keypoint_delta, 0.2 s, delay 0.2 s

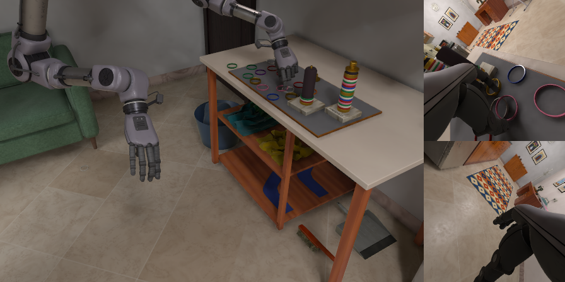R -202 598 713, -19 97 -15, 49 -3 -87, 96, tips 15 -12 123, 26 105 124, 5 106 125, -16 106 122, -40 102 103. L 270 655 1272, 16 99 -3, -16 6 98, 36, tips 15 -11 124, 24 -81 126, 5 -43 75, -11 -40 66, -27 -38 60. Base. Camera 1363, -2 59 80, 100 4 0

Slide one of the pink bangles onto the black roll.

R500500500t500500500i500500500m500500500r500500500l500500500 L499518500499500505500499497t500499500i500500500m500499500r500500500l500500499 B500500500
